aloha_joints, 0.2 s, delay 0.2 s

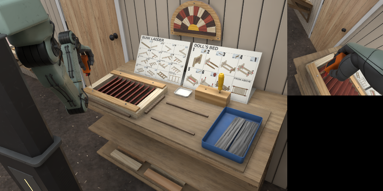R joints -30 20 131 -11 -112 5, 532 235 1080, 5 -2 -100, 96 28 5, 36, tips 19 31 148, 28 84 150, 5 86 150, -16 77 146. Torso joints 676. Camera -413 -659 1642, 73 40 -56, 41 -91 -12
[-0.517, 0.356, 2.284, -0.188, -1.959, 0.094, 0.31, 0.019, 0.031, 0.148, 0.028, 0.084, 0.150, 0.005, 0.086, 0.150, -0.016, 0.077, 0.146, 0.676]

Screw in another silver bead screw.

[-0.530, 0.330, 2.285, -0.203, -1.943, 0.095, 0.18, 0.022, 0.069, 0.134, 0.027, 0.059, 0.142, 0.005, 0.071, 0.145, -0.016, 0.078, 0.146, 0.676]
